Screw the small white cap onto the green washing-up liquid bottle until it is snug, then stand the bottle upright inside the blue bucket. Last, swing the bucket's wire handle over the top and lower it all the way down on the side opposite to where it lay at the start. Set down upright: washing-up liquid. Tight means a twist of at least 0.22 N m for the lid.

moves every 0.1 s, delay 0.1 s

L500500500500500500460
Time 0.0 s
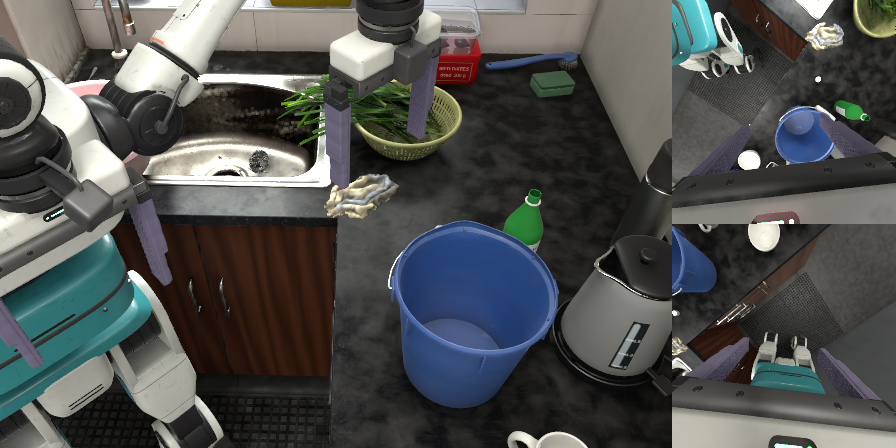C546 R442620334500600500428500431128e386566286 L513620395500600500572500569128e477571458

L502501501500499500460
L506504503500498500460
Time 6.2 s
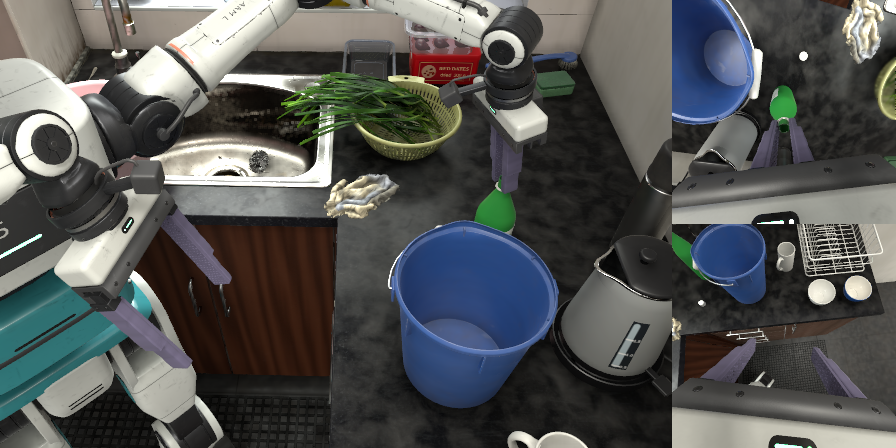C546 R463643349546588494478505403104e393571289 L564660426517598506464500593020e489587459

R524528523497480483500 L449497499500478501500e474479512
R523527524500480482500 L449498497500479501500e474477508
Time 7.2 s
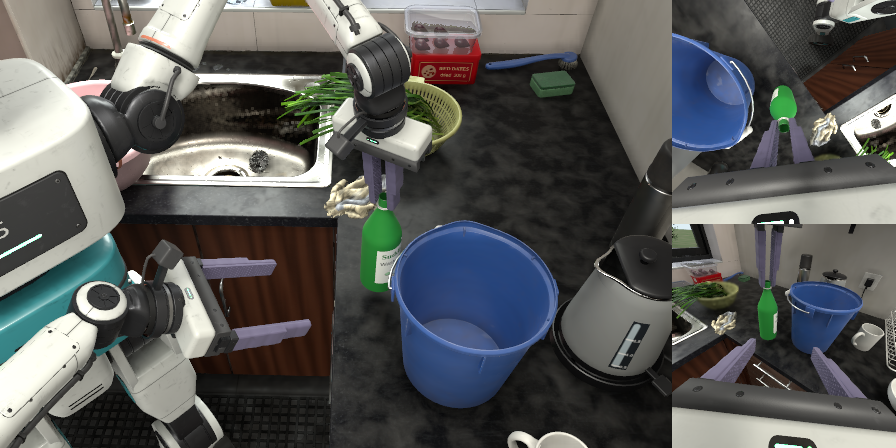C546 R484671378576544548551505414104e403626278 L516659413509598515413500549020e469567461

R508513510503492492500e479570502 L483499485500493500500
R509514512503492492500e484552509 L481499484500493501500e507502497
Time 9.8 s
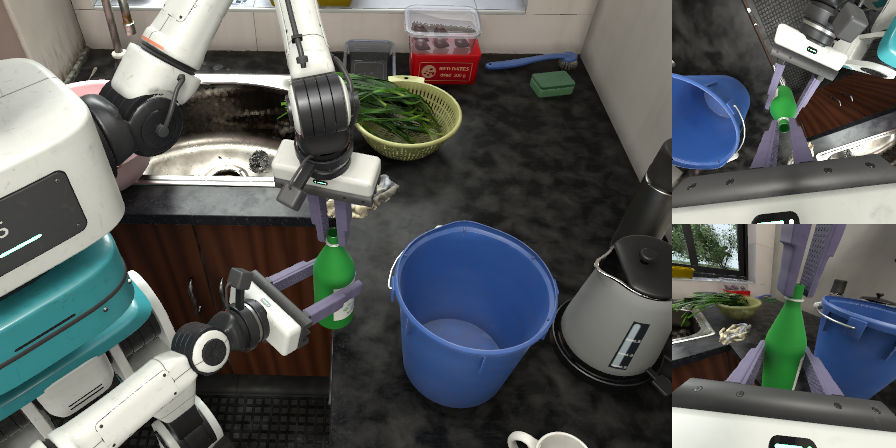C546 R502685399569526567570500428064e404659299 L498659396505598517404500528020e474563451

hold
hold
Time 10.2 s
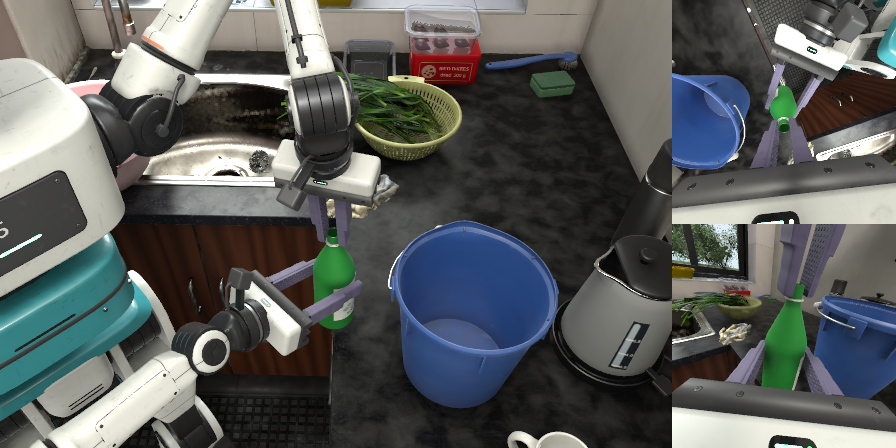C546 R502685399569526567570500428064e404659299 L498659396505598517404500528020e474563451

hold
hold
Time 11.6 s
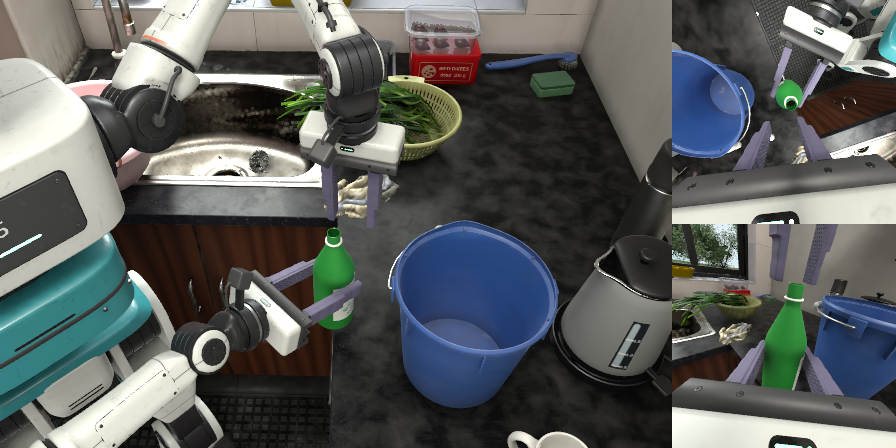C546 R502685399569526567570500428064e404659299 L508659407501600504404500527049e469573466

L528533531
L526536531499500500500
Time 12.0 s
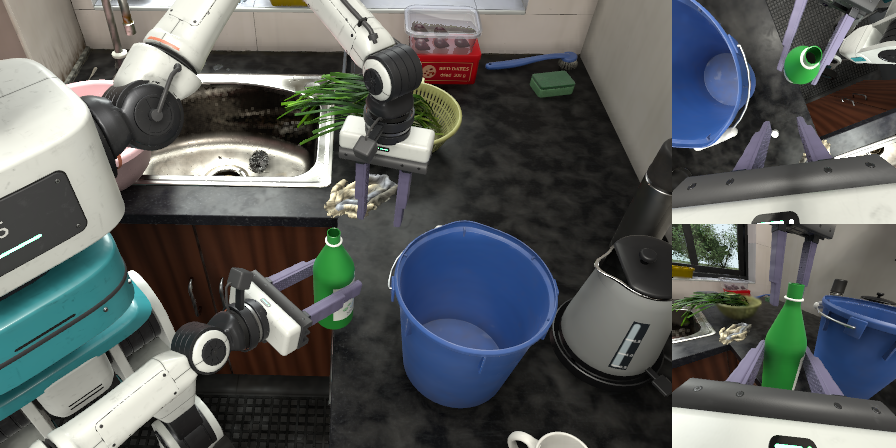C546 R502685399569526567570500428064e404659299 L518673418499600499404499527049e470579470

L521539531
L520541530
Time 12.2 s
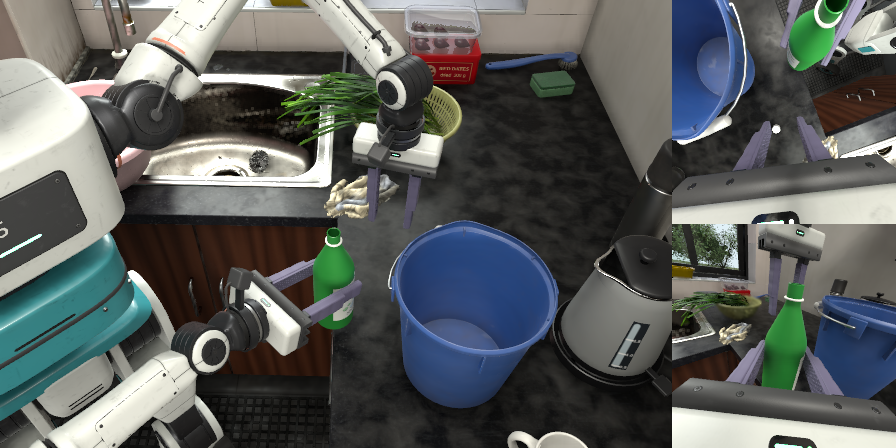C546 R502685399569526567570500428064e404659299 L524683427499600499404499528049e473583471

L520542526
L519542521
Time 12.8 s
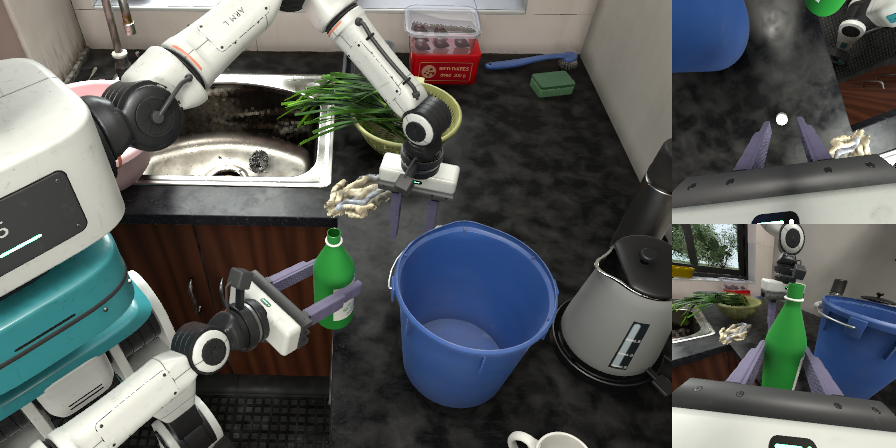C546 R502685399569526567570500428064e404659299 L534707438499600500404499528049e482596470

L503506500
hold
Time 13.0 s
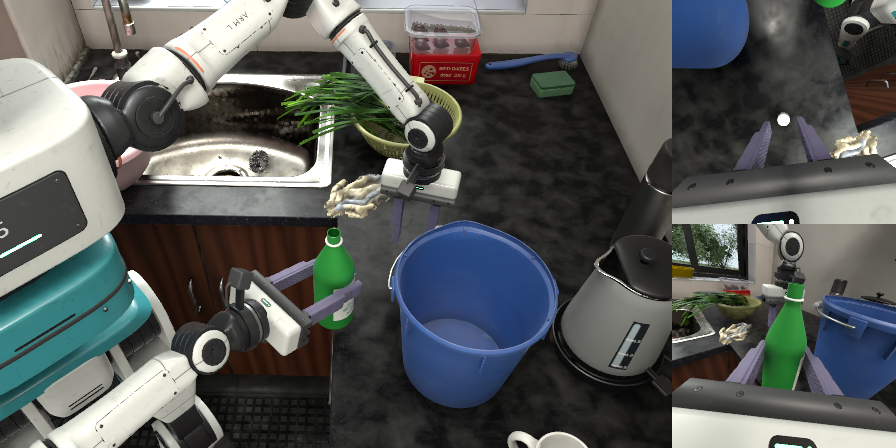C546 R502685399569526567570500428064e404659299 L535709438499600500404500528049e483598470

hold
hold
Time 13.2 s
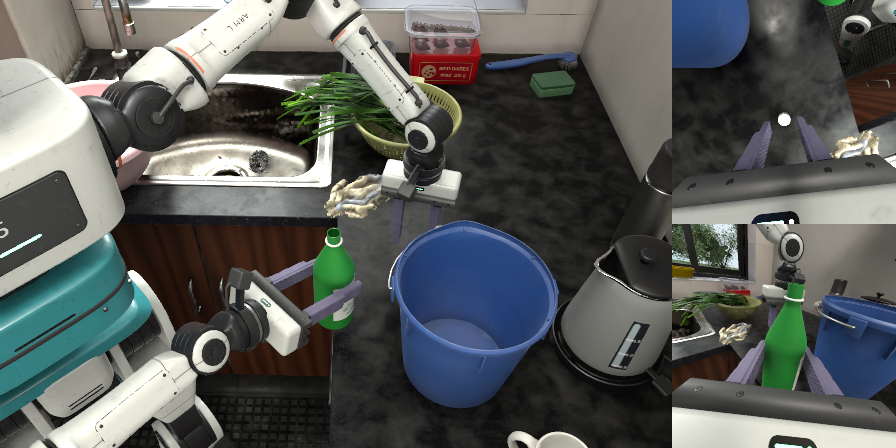C546 R502685399569526567570500428064e404659299 L535709438500600500404500528049e483598469

hold
L500502500
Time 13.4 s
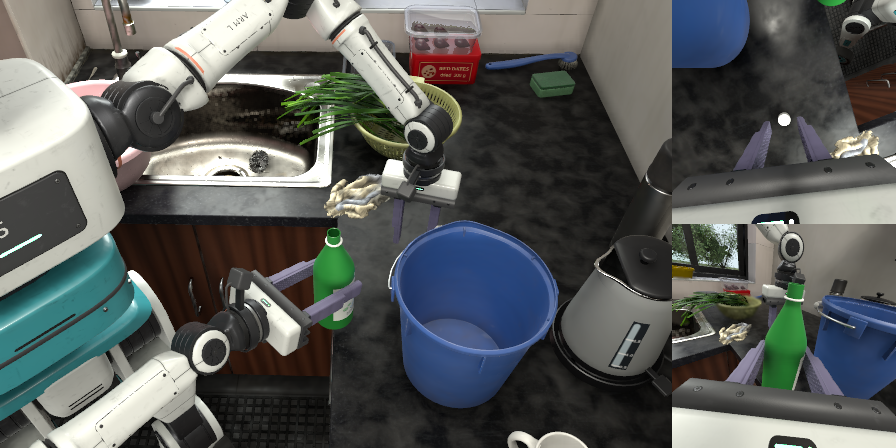C546 R502685399569526567570500428064e404659299 L535709438500600500404500528049e483597469

L499505500
L499510500
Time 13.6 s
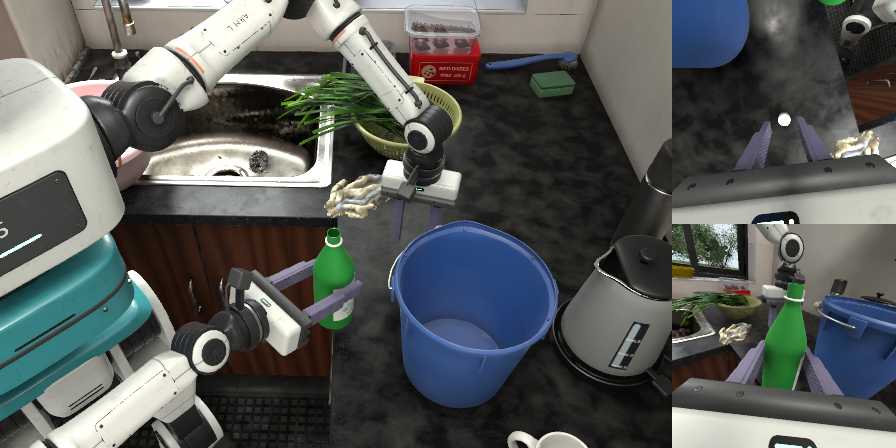C546 R502685399569526567570500428064e404659299 L535710438500600500404500528049e483598469

L500513499
L500514499
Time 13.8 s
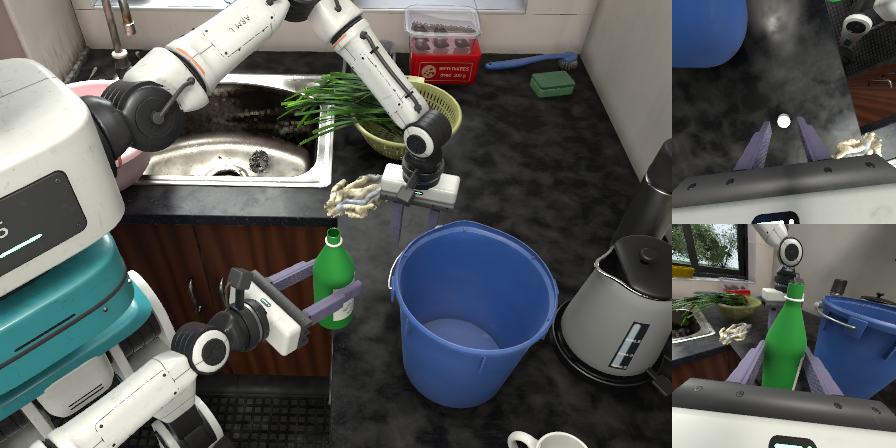C546 R502685399569526567570500428064e404659299 L535712438500600500404500528049e484599469

L499514500
L499511500
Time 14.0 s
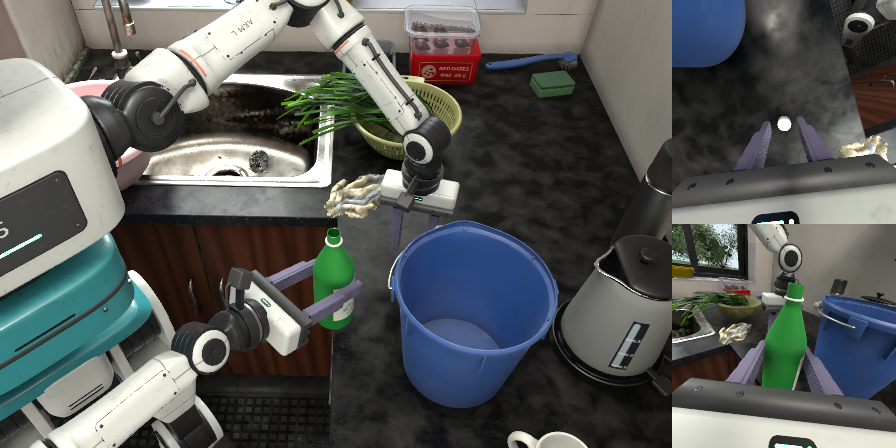C546 R502685399569526567570500428064e404659299 L535715437500600500404500528049e485601469

L500506500
L500503500
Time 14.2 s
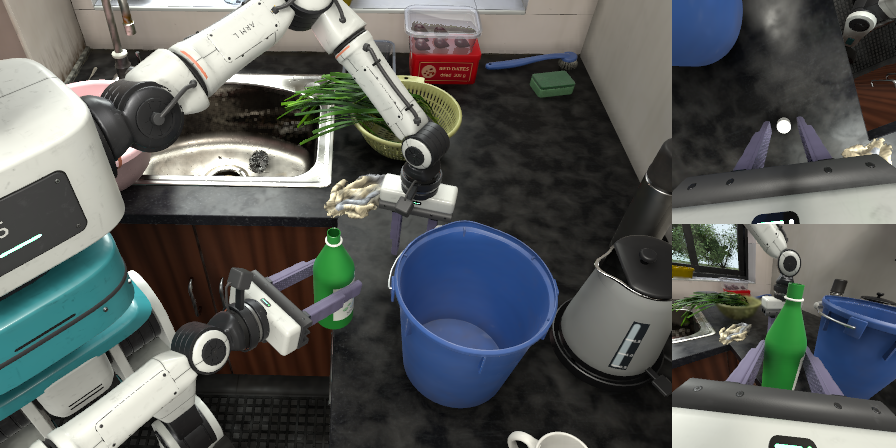C546 R502685399569526567570500428064e404659299 L535718437500600500404500528049e486602469

hold
hold
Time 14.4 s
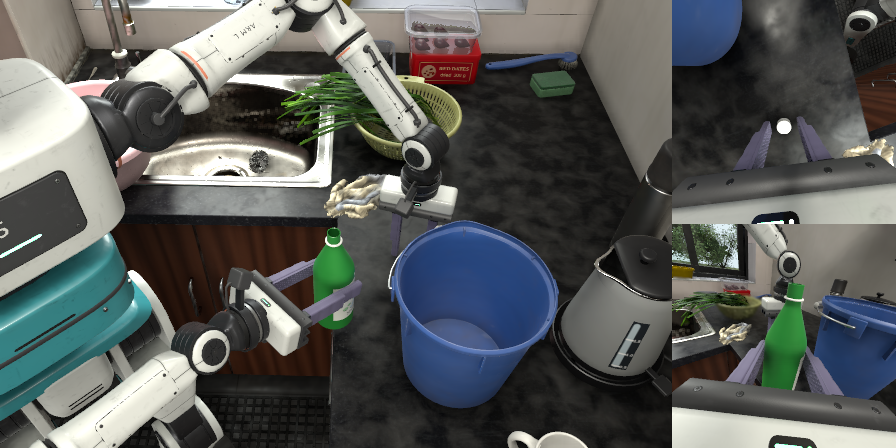C546 R502685399569526567570500428064e404659299 L535718437500600500404500527049e486603469

L500499500500500500492
hold
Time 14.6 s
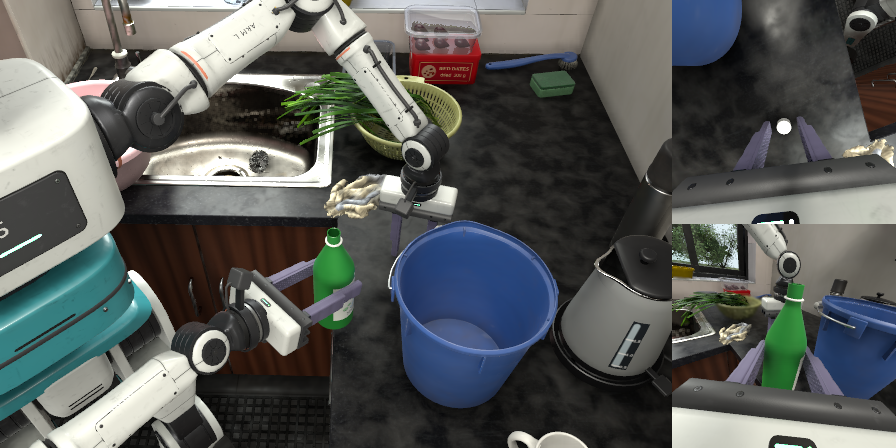C546 R502685399569526567570500428064e404659299 L535718437500600500404500528049e486603469

hold
hold
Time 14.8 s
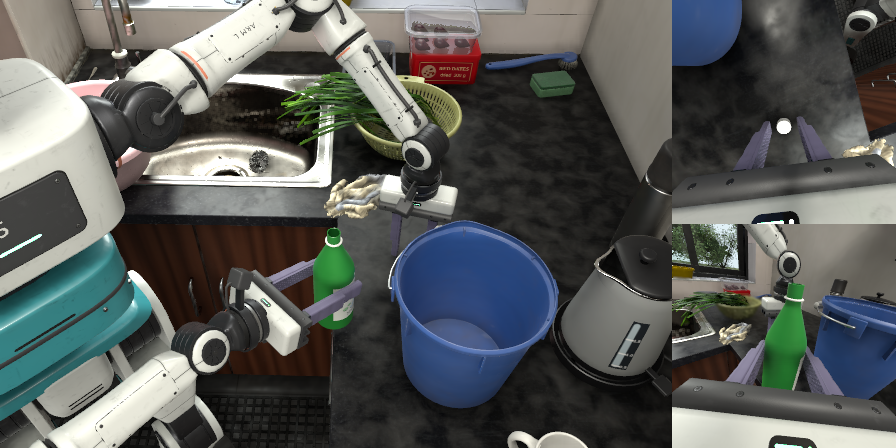C546 R502685399569526567570500428064e404659299 L535718437500600500404500527040e486603469

L500500500500500500492
hold
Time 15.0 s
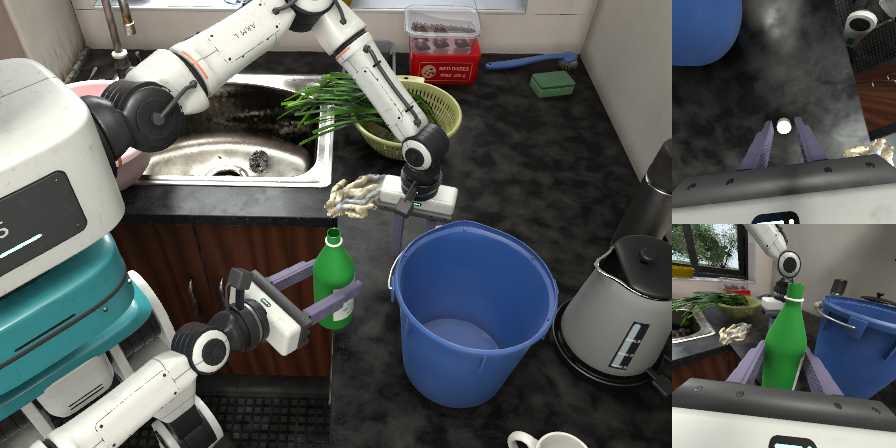C546 R502685399569526567570500428064e404659299 L535718437500600500404500527032e486603469

L500500500500500500492
hold
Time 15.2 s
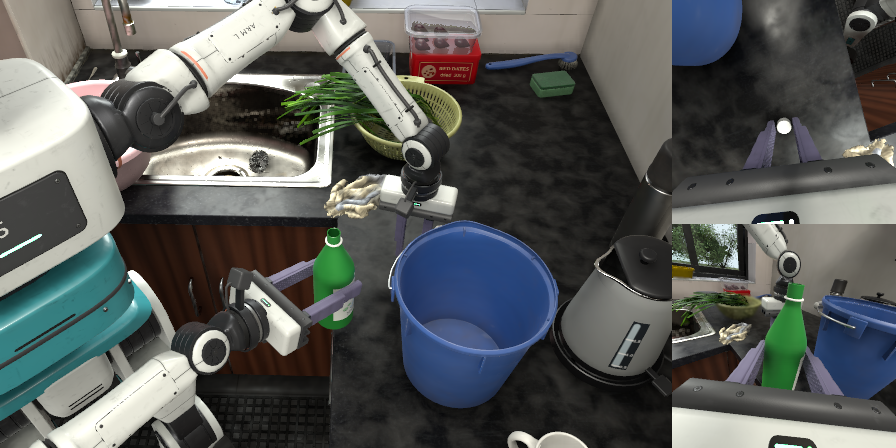C546 R502685399569526567570500428064e404659299 L535718437500600500404500527025e486603469

L500500500500500500492
hold
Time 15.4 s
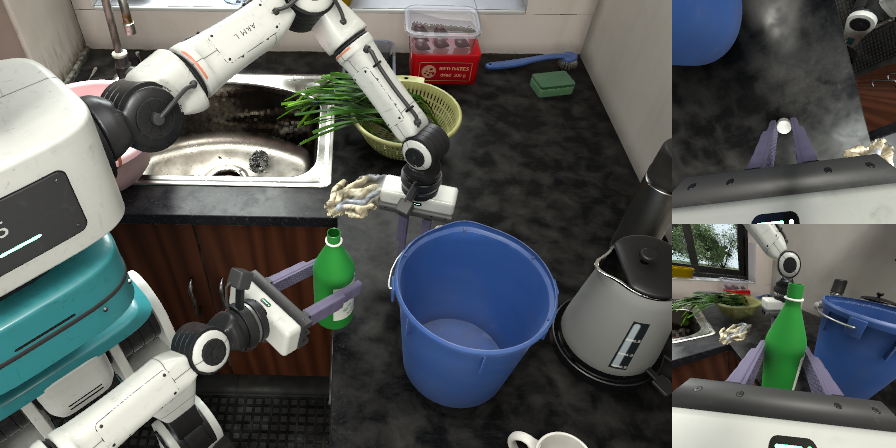C546 R502685399569526567570500428064e404659299 L535718437500600500404500527025e486603469

hold
hold
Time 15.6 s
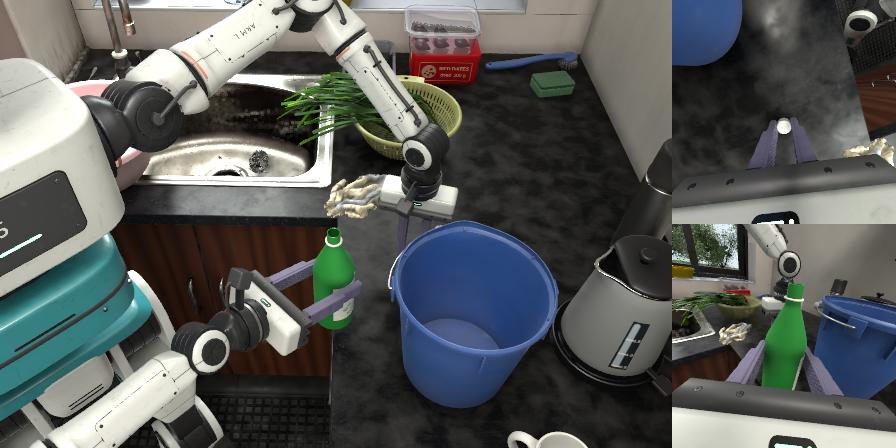C546 R502685399569526567570500428064e404659299 L535718437500600500404500527025e486603469

L499493499
L499485499
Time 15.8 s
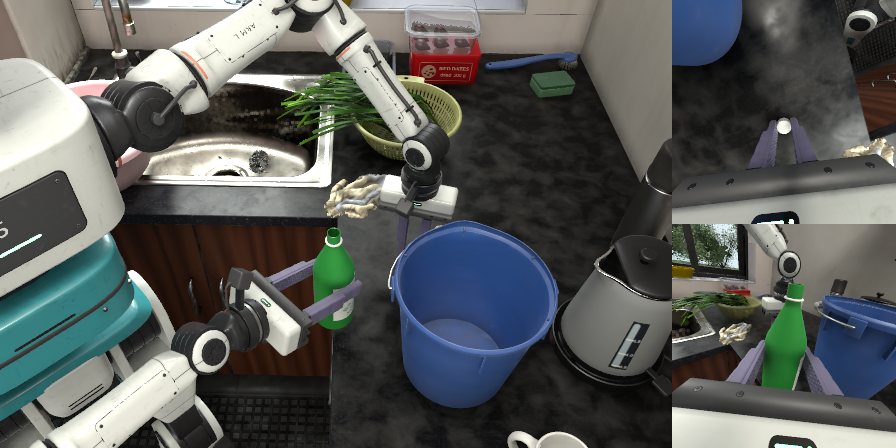C546 R502685399569526567570500428064e404659299 L535718437500600500404500528025e486603469

L497474499
L493464498
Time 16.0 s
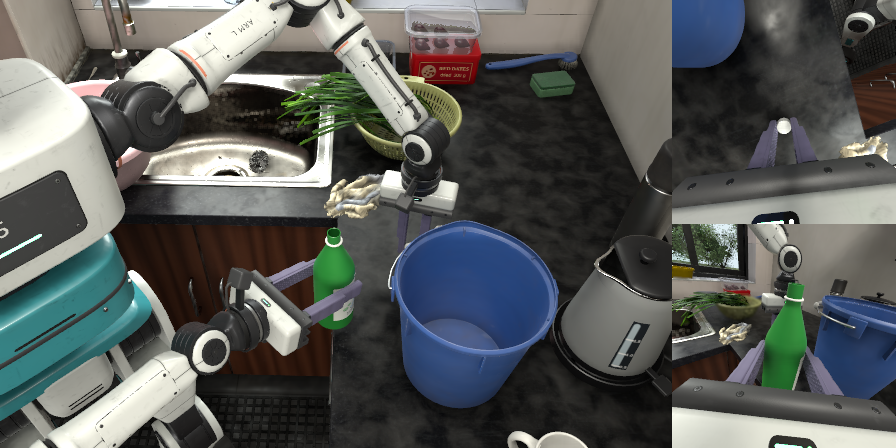C546 R502685399569526567570500428064e404659299 L534712437500600500404500527025e484598469

L489456495
L486451491
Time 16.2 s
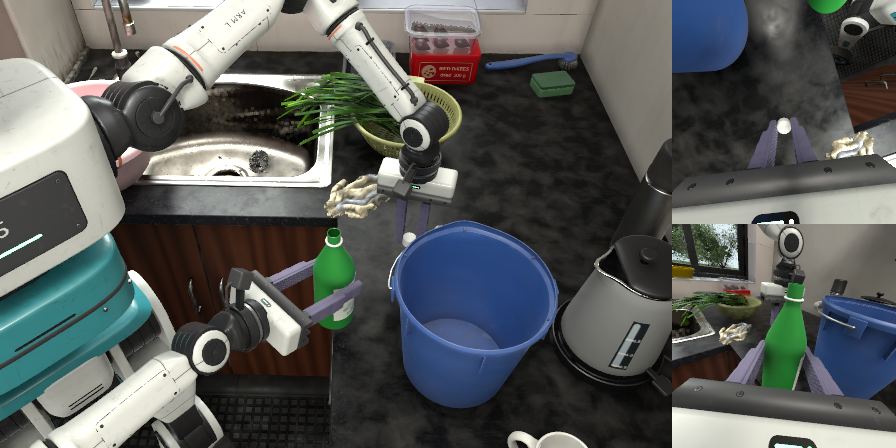C546 R502685399569526567570500428064e404659299 L533705437500600500404500527025e482595470

L483451486
L482452481
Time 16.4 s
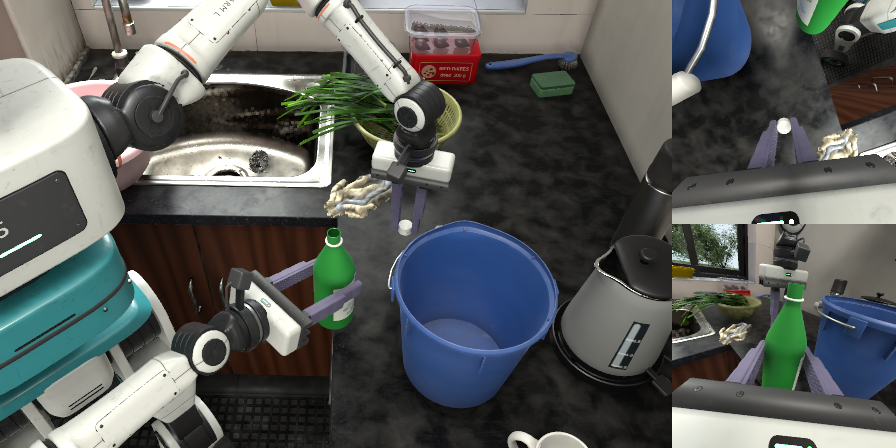C546 R502685399569526567570500428064e404659299 L530694434501600500404500527025e478589471

L482454476
L481456473
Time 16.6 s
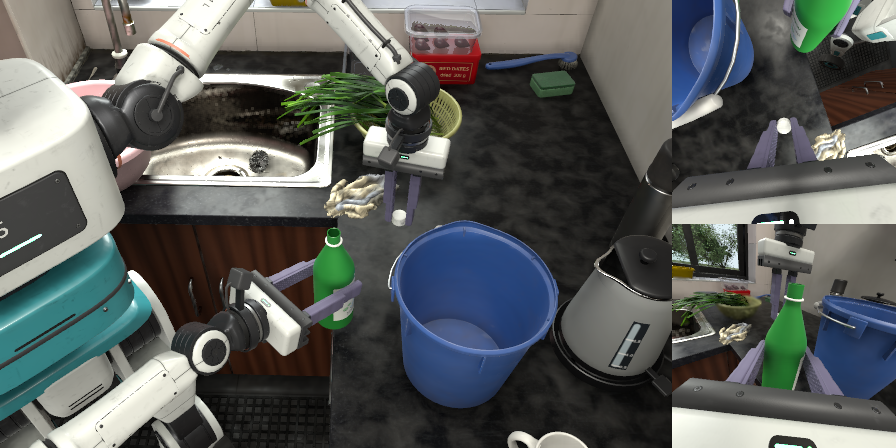C546 R502685399569526567570500428064e404659299 L526683430501600500404500527025e473583471

L480457471
L478458471
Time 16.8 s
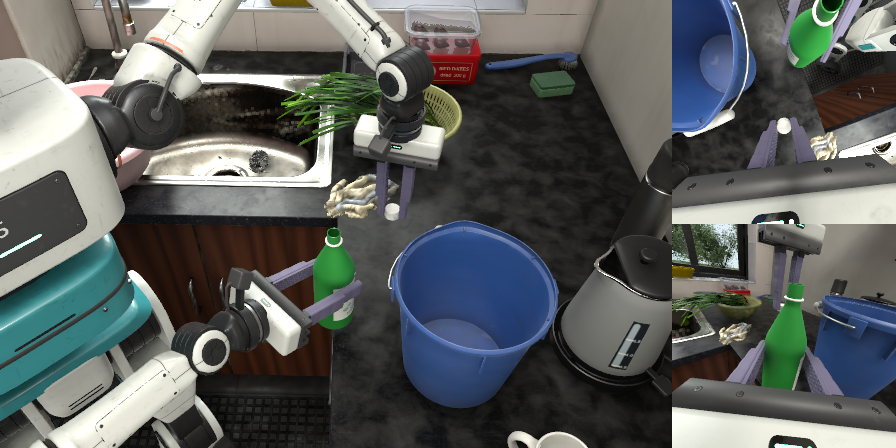C546 R502685399569526567570500428064e404659299 L520671422500600501404500527025e469579471

L476459471
L475461471e492486494
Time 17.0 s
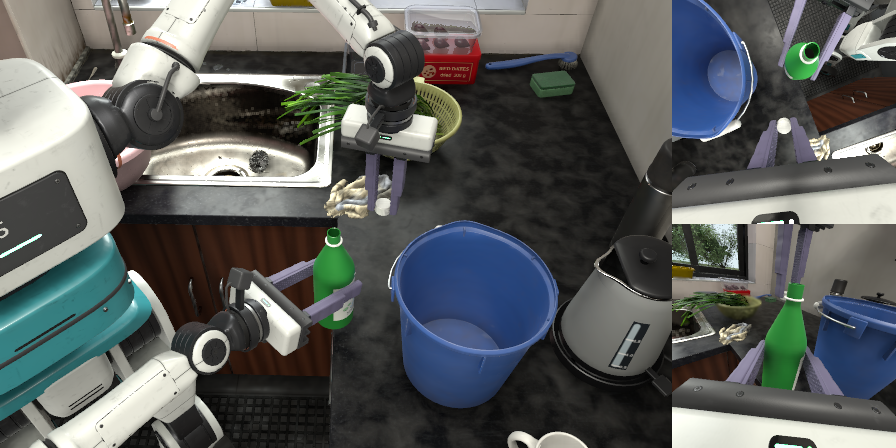C546 R502685399569526567570500428064e404659299 L517664417500600501404500527025e468577470

L473465469
L471471467
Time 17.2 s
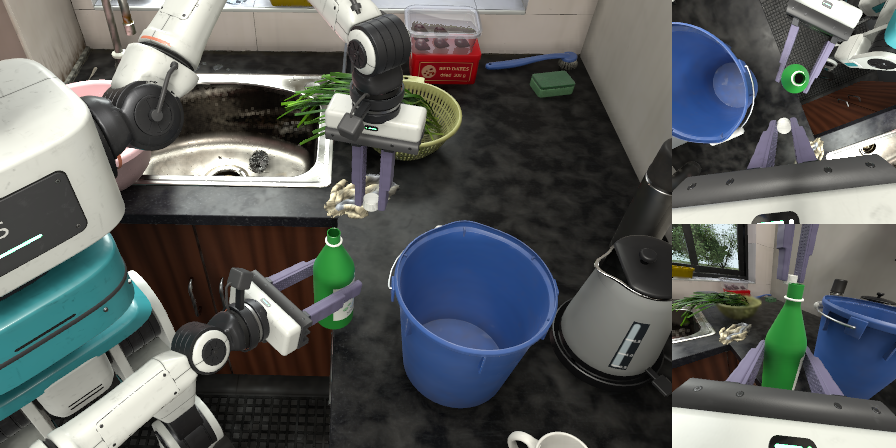C546 R502685399569526567570500428064e404659299 L511656411501600501404500527025e466574469

L473480470
L476490474
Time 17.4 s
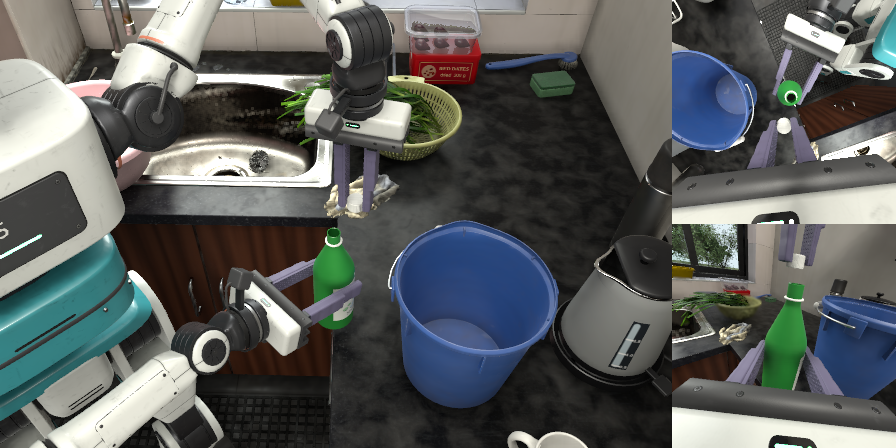C546 R502685399569526567570500428064e404659299 L505650404501600501404500528025e466571467

L483500480
L489506487
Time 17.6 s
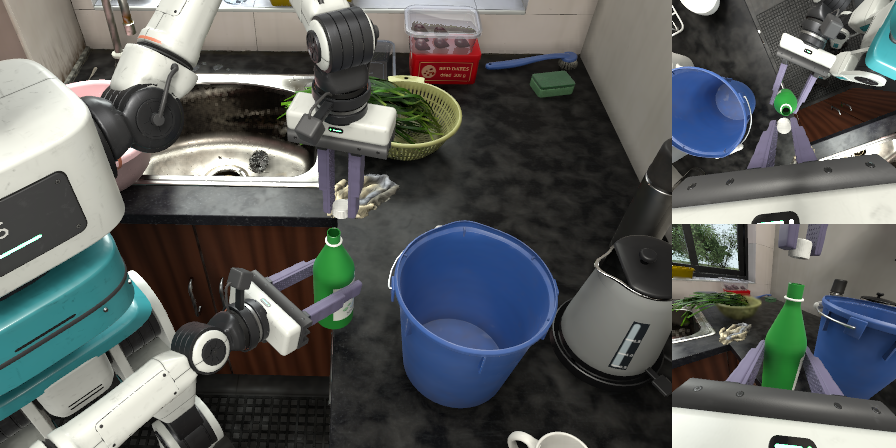C546 R502685399569526567570500428064e404659299 L499649398500600501404500527025e467568463

L495508493
L499507498
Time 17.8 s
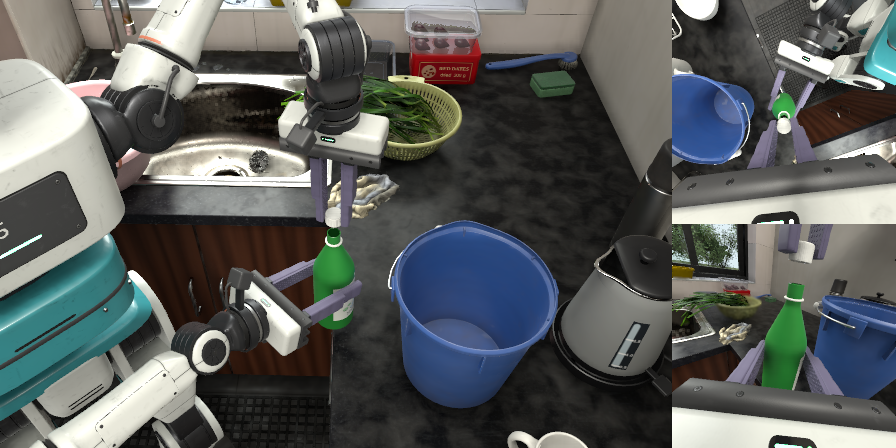C546 R502685399569526567570500428064e404659299 L498650396500600501404500527025e467568463

L500505500
hold
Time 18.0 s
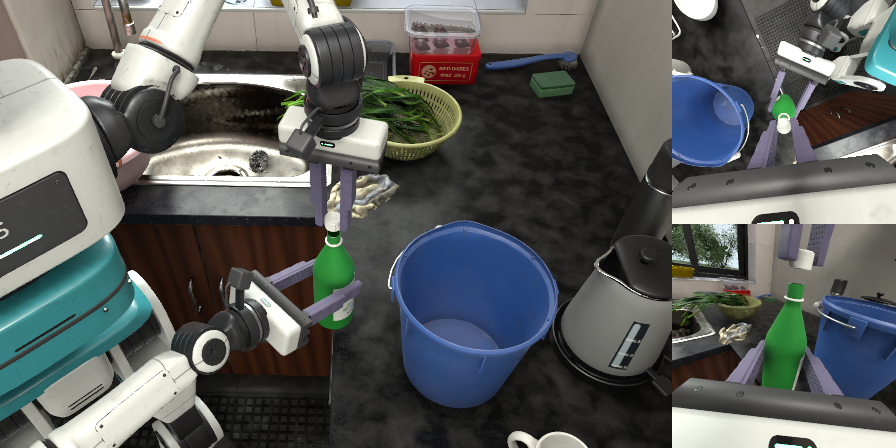C546 R502685399569526567570500428064e404659299 L498652396500600500404500527025e468568463

hold
hold
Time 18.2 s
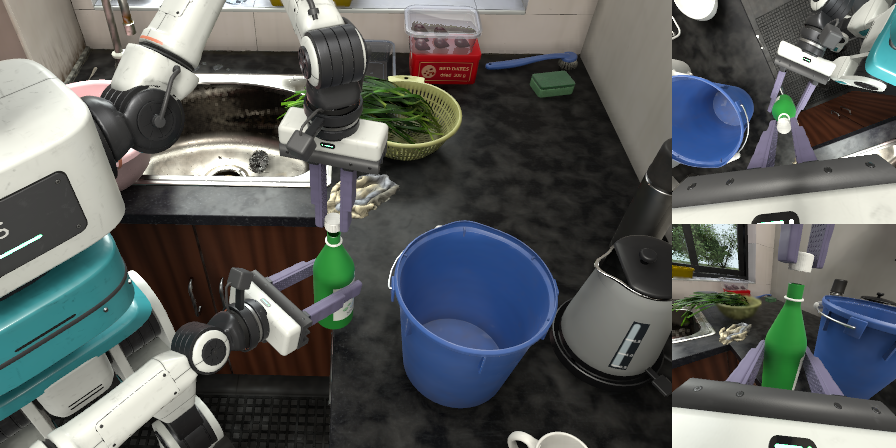C546 R502685399569526567570500428064e404659299 L498652396500600500404500527025e468568463

hold
L500502500
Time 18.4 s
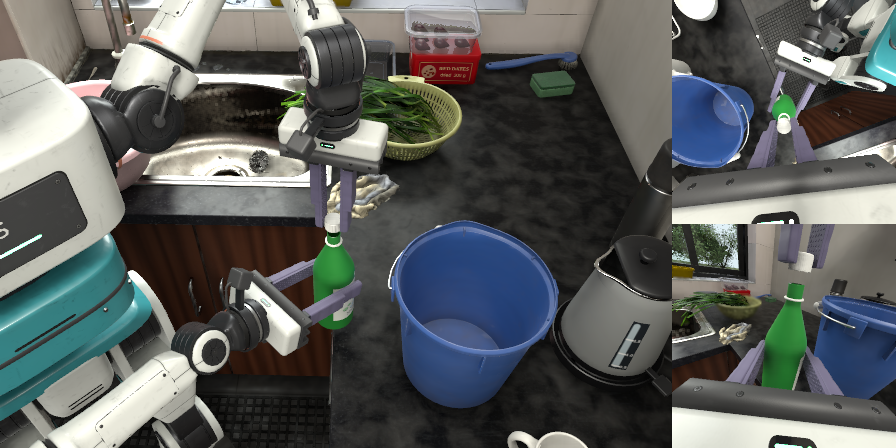C546 R502685399569526567570500428064e404659299 L498652396500600500404500527025e468568463

L500504500
L500507500
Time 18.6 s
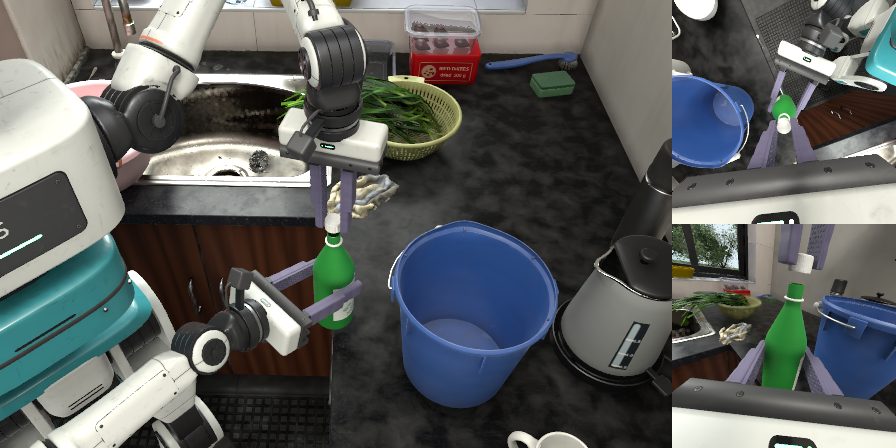C546 R502685399569526567570500428064e404659299 L498653396500600500404500527025e468569463

L500508501
L500509501
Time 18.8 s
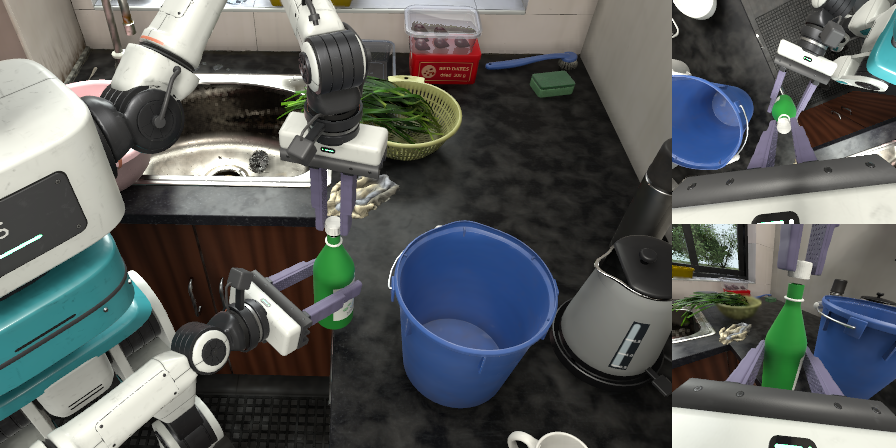C546 R502685399569526567570500428064e404659299 L498654396500600500404500528025e469569463

L500509500
L500508499
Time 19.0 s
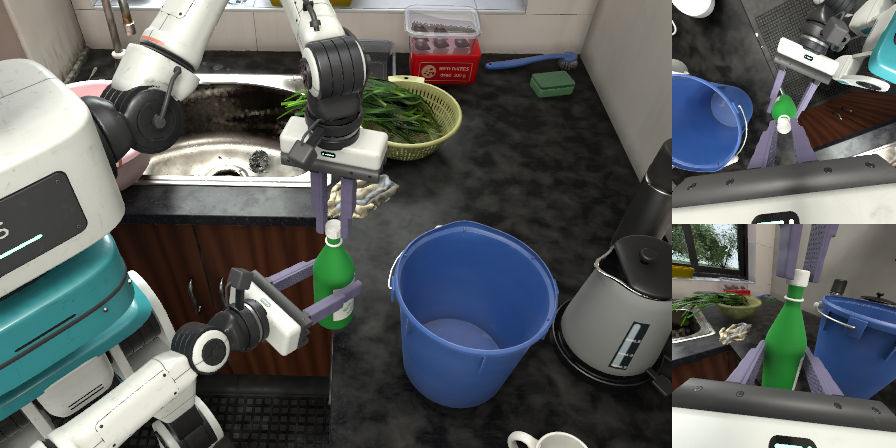C546 R502685399569526567570500428064e404659299 L498656396500600500404500527025e469569463

L500506500
L499503500
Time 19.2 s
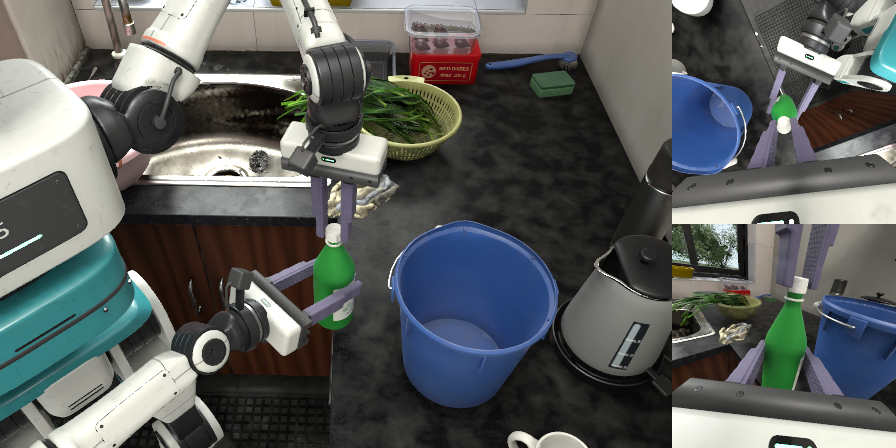C546 R502685399569526567570500428064e404659299 L498658396500600500404499527025e470569462

hold
hold
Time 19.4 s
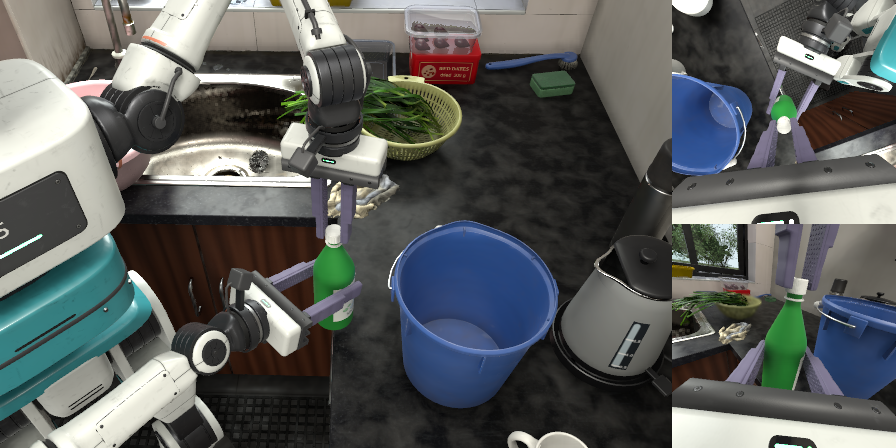C546 R502685399569526567570500428064e404659299 L498658396499600500404500527025e470570463

L500501500
L500501500500501499500
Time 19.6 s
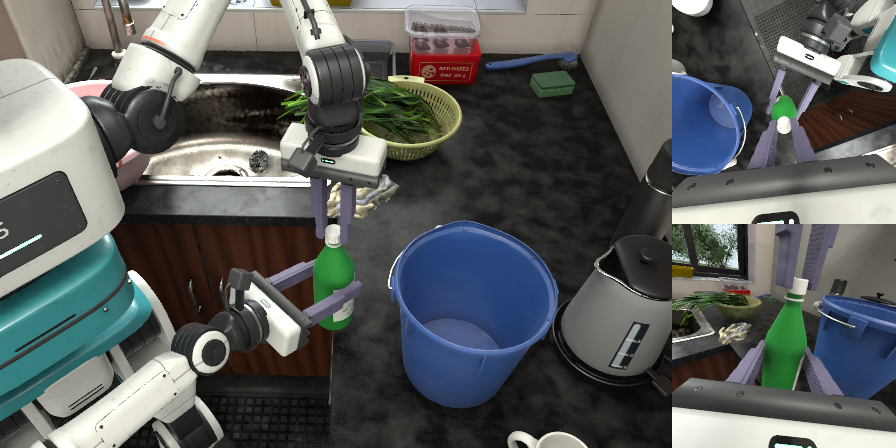C546 R502685399569526567569500428064e404659299 L498658396500600500404500527025e470570462

L500501500500507499500
L500501500500516500500
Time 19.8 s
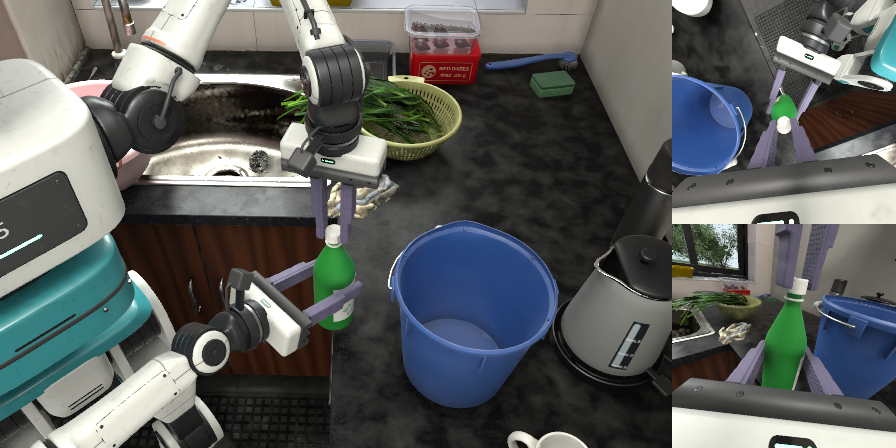C546 R502685399570526567569500428064e404659299 L498658396500600500404500529025e470570463

L500501500500528500500
L500501500500538499500
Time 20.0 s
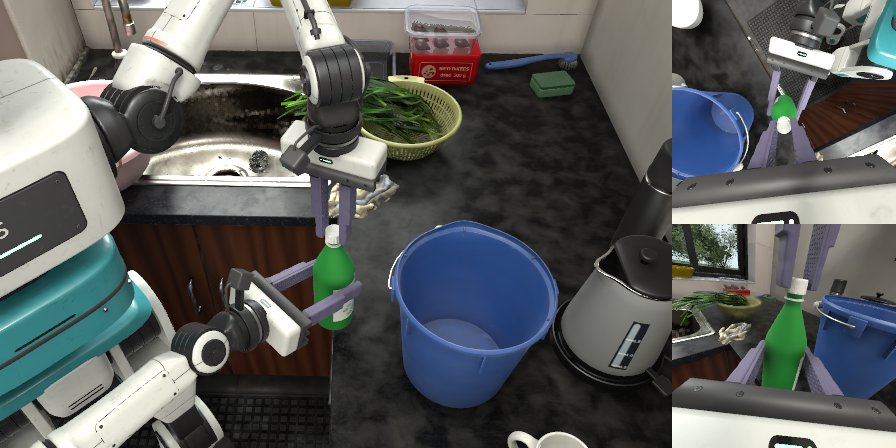C546 R502685399570526567569500428064e404659299 L498658396500600500413500549025e472573464

L500501500500546499500
L500501500500552500500
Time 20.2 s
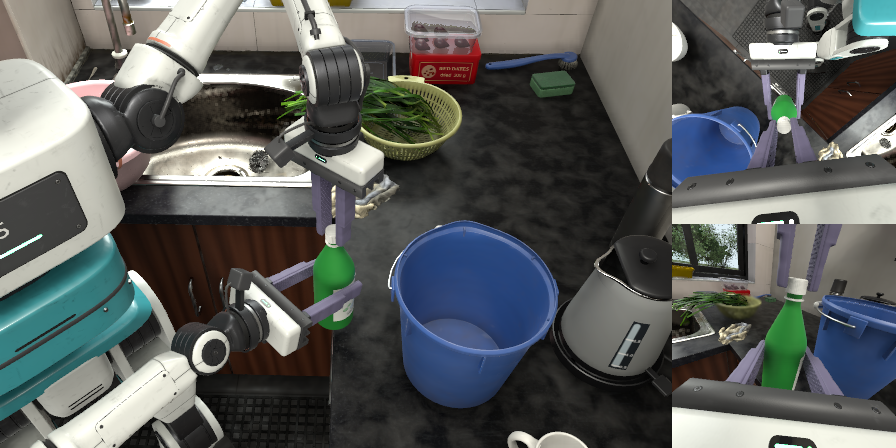C546 R502685399570526567569500428064e404659299 L498658396500600500434500575025e474578466

L501502500500554500500
L500502500500554500500
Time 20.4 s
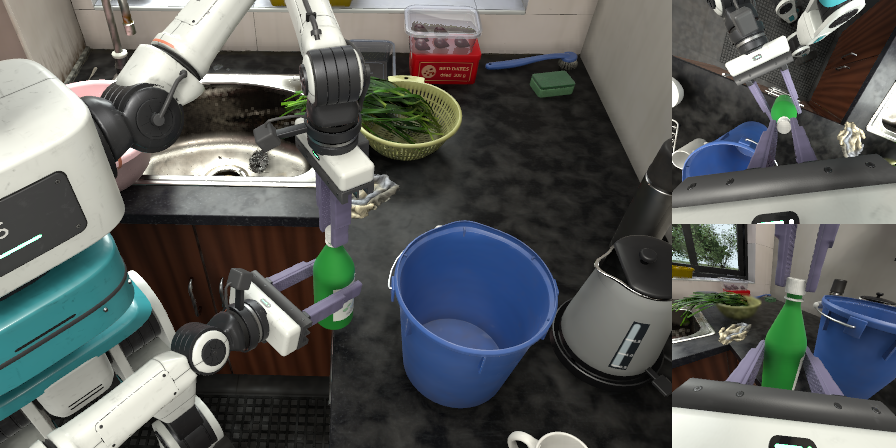C546 R502685399570526567569500428064e404659299 L498658396500600500469500595025e477583468

L500501500500555500500
L500501499500555500500
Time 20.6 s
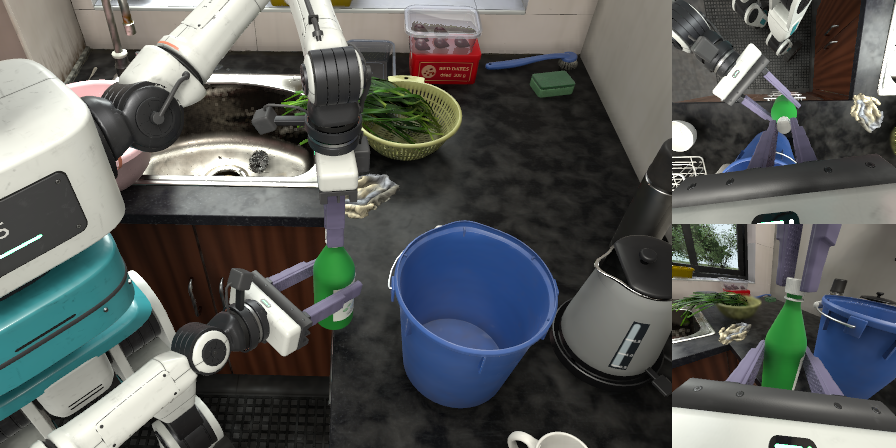C546 R502685399569526567569500428064e404659299 L498658396500600500499500600025e478586468

L500501499500554500500e509518502
L500502500500554500500
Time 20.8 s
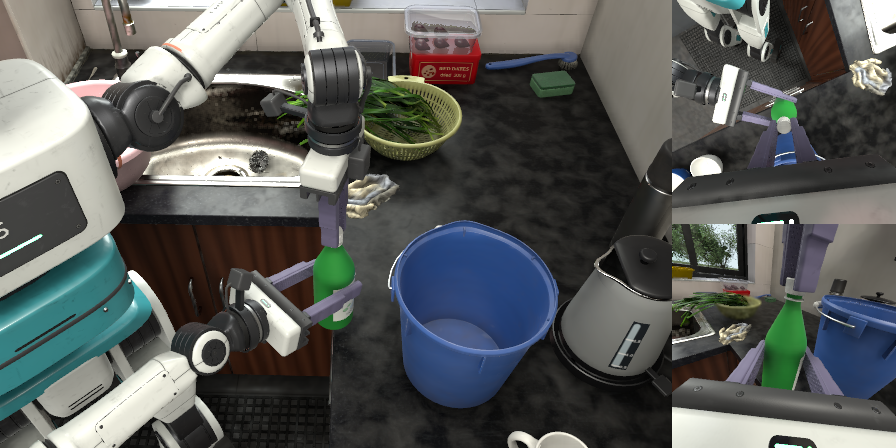C546 R502685399570526567569500428064e404659299 L498658396500600500548500588025e481592469

L500502500500555500500
L500501500500555500500
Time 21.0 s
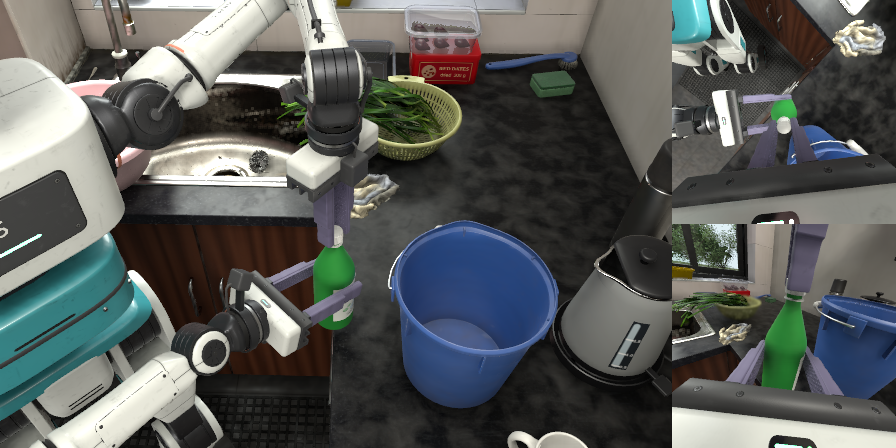C546 R502685399569526567569500428064e404659299 L498659396500600500579500561025e483596469

L500501499500554500500
L499501499500554500500
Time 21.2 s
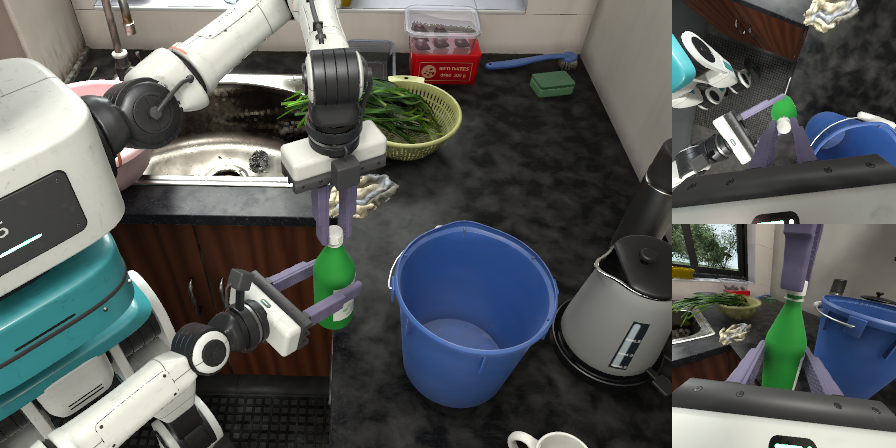C546 R502685399570526567569501428064e404659299 L499658396500600500594500534025e484598469

L499502500500555500500
L499502500500555500500
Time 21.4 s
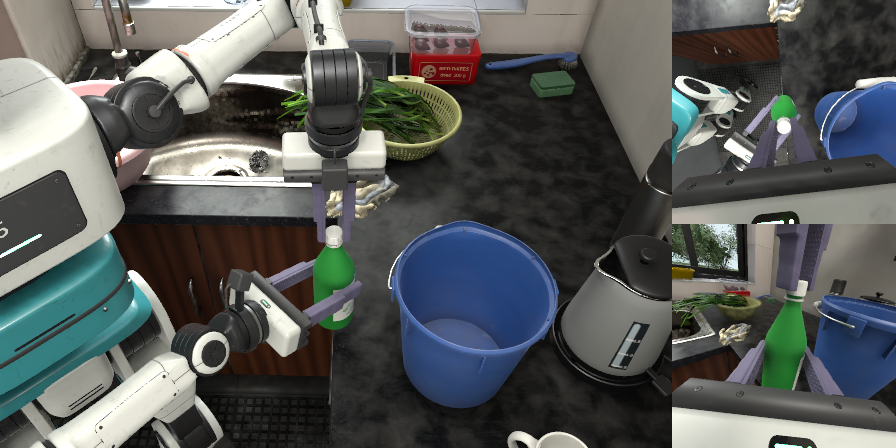C546 R502685399570525567569501428064e404659299 L498659396500600500600500494025e485601469

L499501500500555500500
L499501500500555500500
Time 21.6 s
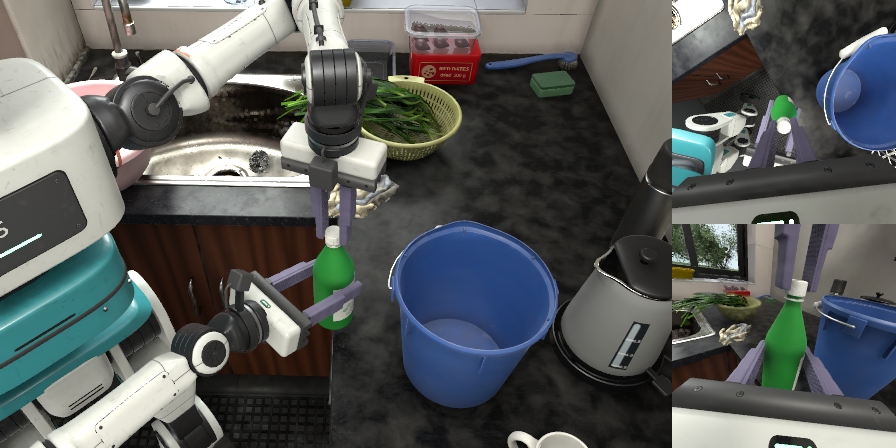C546 R502685399570525567569500428064e404659299 L498659396500600500584500446025e486604469

L499502500500554500500
L499502500500554500500
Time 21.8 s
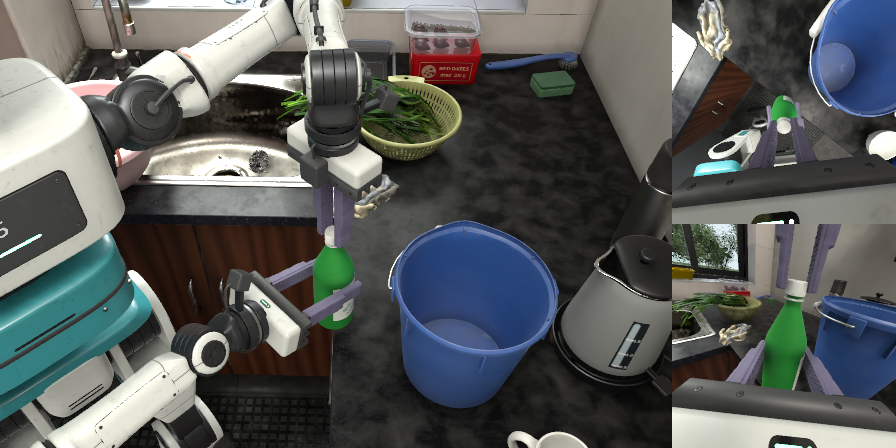C546 R502685399570525567569500428064e404659299 L498659396500600500556500417025e486605469

L500501500500555500500
L500501500500554500500
